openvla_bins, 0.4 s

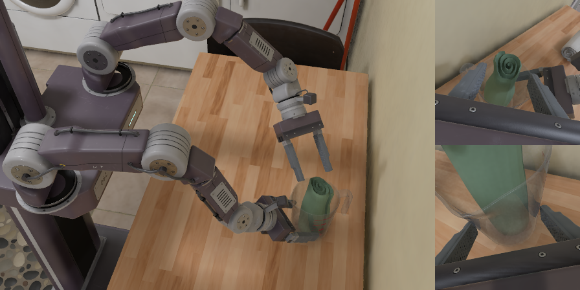R 226 201 1291, 72 14 68, 43 68 -60, 102. L 241 67 1206, 32 95 -6, -92 29 -24, 68. Camera 1160, -1 -66 -75

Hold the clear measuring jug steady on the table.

128 128 128 128 128 128 216 119 99 125 128 128 128 157
